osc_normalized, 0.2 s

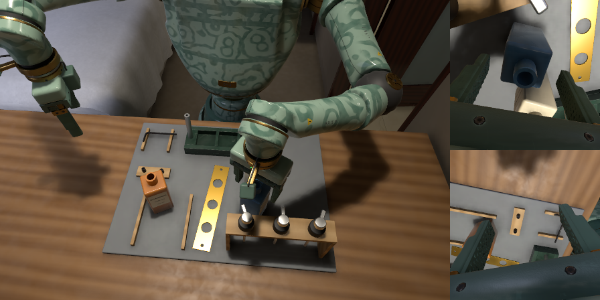R 498 -275 234, 1 0 -100, -87 -50 -1, 76. L 548 130 134, -1 0 -100, -41 -91 0, 78. Base. Camera 853 119 695, -57 -11 -82, -17 99 -1

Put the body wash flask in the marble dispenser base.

[0.000, 0.000, 0.000, 0.000, 0.000, 0.000, -0.38, 0.000, 0.001, -0.110, 0.000, 0.000, 0.000, -0.42, 0.000, 0.000, 0.000]
